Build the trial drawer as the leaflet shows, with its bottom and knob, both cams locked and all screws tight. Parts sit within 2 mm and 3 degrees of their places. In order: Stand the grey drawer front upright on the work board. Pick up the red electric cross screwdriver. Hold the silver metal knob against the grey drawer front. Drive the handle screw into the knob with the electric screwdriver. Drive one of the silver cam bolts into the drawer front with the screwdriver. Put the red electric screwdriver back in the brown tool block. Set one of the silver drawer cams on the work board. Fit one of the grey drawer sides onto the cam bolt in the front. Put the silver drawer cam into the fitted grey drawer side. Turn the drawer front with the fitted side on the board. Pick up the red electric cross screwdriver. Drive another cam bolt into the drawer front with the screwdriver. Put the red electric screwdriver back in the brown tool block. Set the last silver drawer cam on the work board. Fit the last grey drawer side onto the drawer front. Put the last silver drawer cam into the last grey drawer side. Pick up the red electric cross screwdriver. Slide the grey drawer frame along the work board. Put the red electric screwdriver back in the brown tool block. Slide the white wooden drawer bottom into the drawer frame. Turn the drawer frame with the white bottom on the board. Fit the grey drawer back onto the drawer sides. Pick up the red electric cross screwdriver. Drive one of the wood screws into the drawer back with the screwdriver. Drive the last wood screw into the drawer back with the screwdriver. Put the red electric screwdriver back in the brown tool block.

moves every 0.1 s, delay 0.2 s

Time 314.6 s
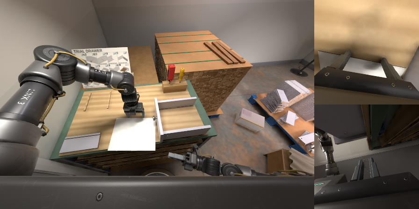C552 R518652282403500524500600500017e636616245 L467656341500600500600500500090e419550329 E500552

L500500488
L500500495
L500500498
hold
hold
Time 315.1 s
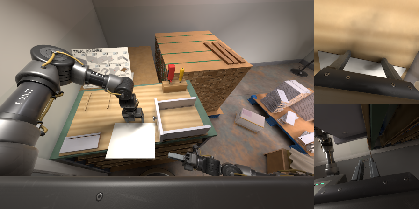C552 R518652282403500524500600500017e636616245 L467656334500600500600500500090e418550328 E500552

R485503502500504500500 L500492503
R471507505500508500500 L501482507500500500460
R460509506500510500500 L507468508500499500460
R463510506500510500500 L513459506500498500460
R475507504500507500500 L525456504500497500500
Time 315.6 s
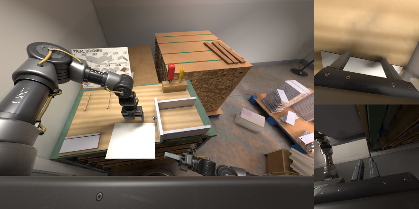C552 R509654283405500531500600500017e629623243 L468650335500600500600500501089e418546328 E500552

R489503501 L533458504500496500468
R499500500500501499500 L538461504500496500500e531472500
R501500500 L539461505500496500500
L538461505499496500500
L537462504499496500500
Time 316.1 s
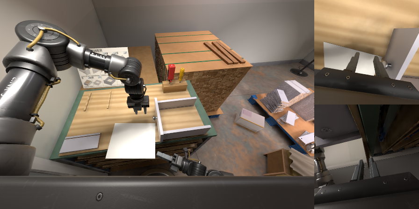C552 R503655284407500537500600500017e623629241 L482630337500600501600500506042e429532328 E500552

L537462504500496500500
L536463504500496500500
L532467503500497500500
L526473502500498500500
L515485501500499500500
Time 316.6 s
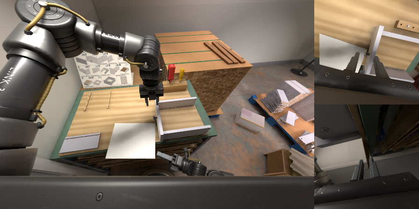C552 R503655285407500537500600500017e623629241 L499613340500600500599500513042e443521326 E500552

L506493501
hold
hold
hold
hold
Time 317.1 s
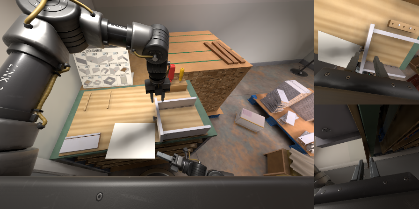C552 R503655284407500537500600500017e623628241 L503608340500600500599500514042e447519325 E500552

hold
hold
R500500500
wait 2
R491501503
R482501506
R476501509
R478500508
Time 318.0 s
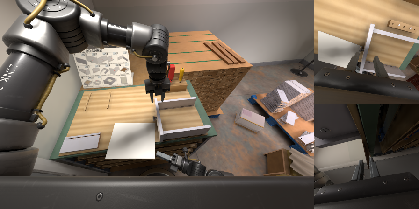C552 R500656286407500537500600500017e620630242 L503608340500600500599500514042e446519325 E500552

R481500507
R485500505 L500500500
R489500505
R491499504
hold
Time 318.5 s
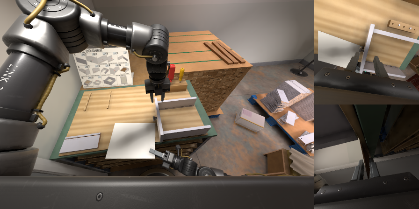C552 R491656289407500537500600500017e613634244 L503609340500600500599500514042e447519325 E500552

hold
R500500500
R500500500500500501483
hold
hold
hold
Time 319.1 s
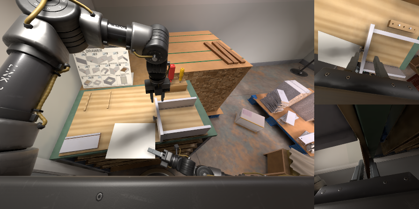C552 R490656289407499537499600500004e612635245 L503609340500600500599500514042e447519325 E500552

hold
R500500500500500500500
hold
hold
R497494499e500499505
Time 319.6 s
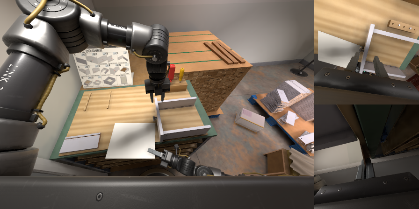C552 R490655289407500537500600500003e612635245 L503609340500600500599500514042e447519325 E500552

R492486499e498500505
R484477498
R478471496
R480459496
R487450497
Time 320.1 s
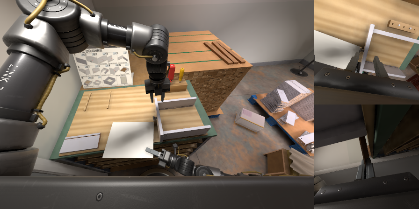C552 R485649289407501538501600499002e609636246 L503609340500600500599500514042e447519325 E500552

R495442499
R501441500501500502500e501498513
R514448499
R528460497501502502500
R544476495501503501500
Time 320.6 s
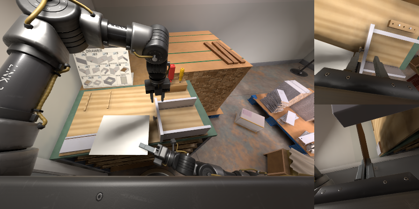C552 R483624288407500538500600500002e609636250 L503609340500600500599500514042e447519325 E500552

R554489494501505501500
R559497493501505501500
R559500493500505501500
R558500494500505501500
R558500494500505501500
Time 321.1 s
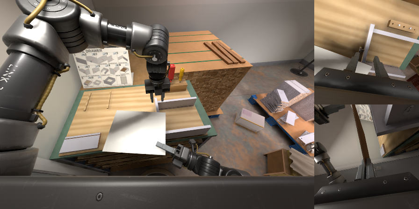C552 R508618285410500544500600500002e631621241 L503609340500600500599500514042e446519325 E500552

R559500494501505500500
R560500493501505500500
R560501493500505500500
R560501494500505501500
R560501494500505501500
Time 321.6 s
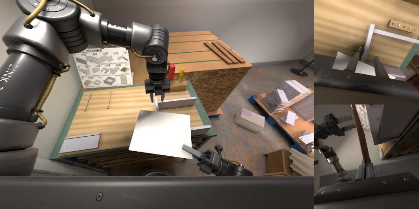C552 R538618282414500551500600500003e652594232 L503609340500600500599500514042e446519325 E500552

R560500494501505500500
R560500494500505500500
R558500494500504500500
R550500494500504501500
R540500495501503500500
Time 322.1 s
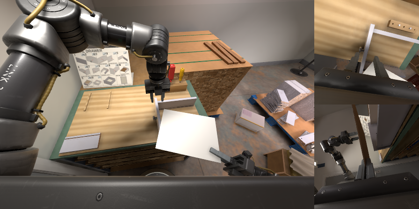C552 R564618279418500557500600500003e661567233 L503609340500600500599500514042e447519325 E500552

R524501497
R510501499
hold
hold
L500508500
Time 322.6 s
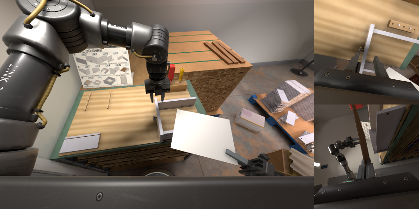C552 R575618278420500559500600500003e662560235 L503609340500600500599500514042e447519325 E500552

L500518500
L501527501500499500500
R500499500 L501531502
L501532501e505519505
L500533500
L500532500
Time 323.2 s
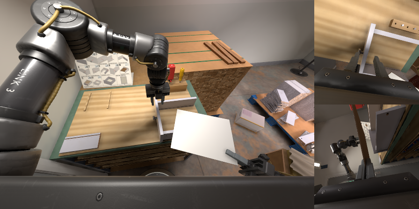C552 R575618278420500559500600500002e662560235 L503619340500600500599500515042e448527327 E500552

L499532500
L499530500
L499526500
L500518500
L500511499
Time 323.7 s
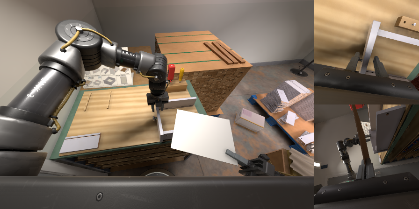C552 R575618278420500559500600500002e662560234 L503634340500600500599500515042e450538329 E500552

L500505499
hold
hold
L500500500500500500460
L500500500500500500460
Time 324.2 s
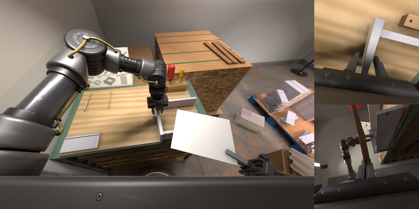C552 R575618278420500559500600500002e662560235 L503638340500600500599500515042e450540329 E500552

L500500500500500500460
L499500500500500500469
hold
hold
hold
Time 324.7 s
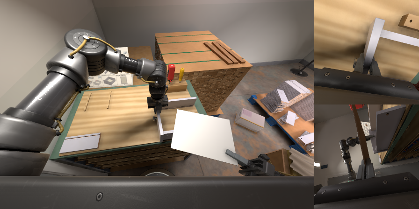C552 R575618278420500559500600500002e662560235 L503638340500600500599500514016e450540329 E500552

hold
hold
hold
hold
hold
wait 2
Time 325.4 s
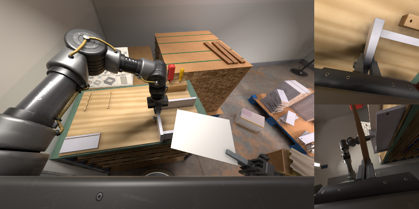C552 R575618278420500559500600500002e662560235 L503638340500600500599500514016e450540329 E500552

L489500500500503500500
L477500499500505500500
L464499498500508500500
L458499498500509500500
L457500498500511500500e464490499
L458500498500511500500e463492498
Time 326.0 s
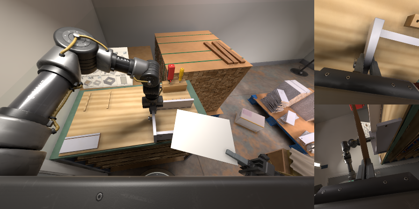C552 R575618278420500559500600500002e662560234 L493638340500600500600500505016e440538330 E500552

L459499497500510500500e463493497
L458500497500510500500e461496496
L458500498500510500500e463494494
L457500498500510500500e463493492
L457500497500510500500
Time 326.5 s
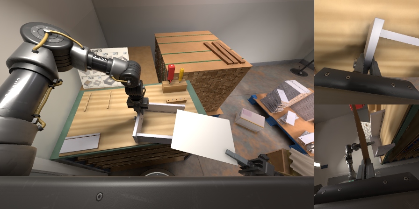C552 R575618278420500559500600500002e662561234 L473638339500600500599500487016e423535328 E500552

L459500497500509500500
L464500497500508500500
L471500498500506500500
L483500498500504500500
hold
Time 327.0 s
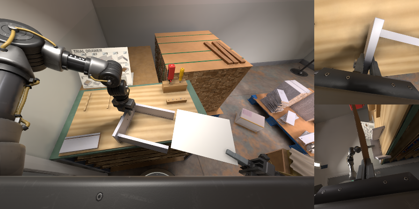C552 R575618278420500559500600500002e662560235 L456638338500600500596500473016e407533324 E500552

hold
hold
R501510500
R502520500
R504531500
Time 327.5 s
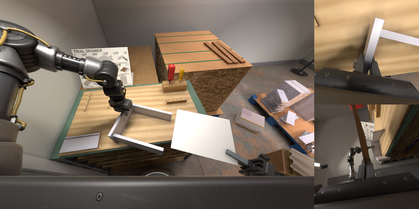C552 R575619278420500559500600500002e662561234 L454638337500600500596500472016e406533323 E500552

R504535500
R504538500
R504538500
R505539500500499500500
R504538500e491530497
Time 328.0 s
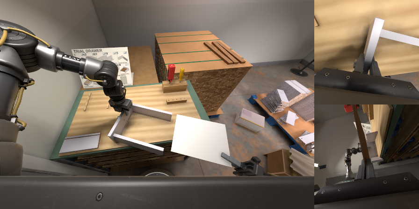C552 R577637278419500559500600500003e660575230 L454638337500600500596500472016e406533323 E500552

R501534501
R497529502
R493520503
R490511505
R489504505
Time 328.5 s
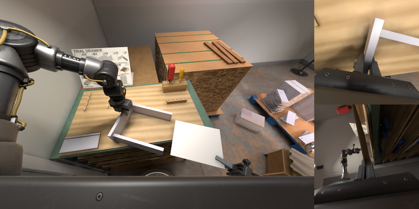C552 R577650279419500558500600500003e655588228 L454638337500600500596500472016e406533323 E500552

R491502503
R494500501
hold
hold
hold
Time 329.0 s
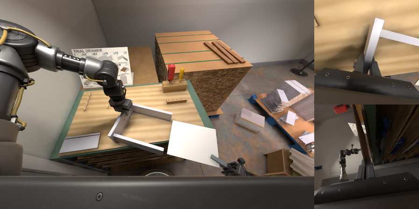C552 R573652280419500559500600500003e654590229 L454638337500600500596500472016e406533323 E500552

R499500500
R497500500501500501500
R495500499
R495499499
R495499499
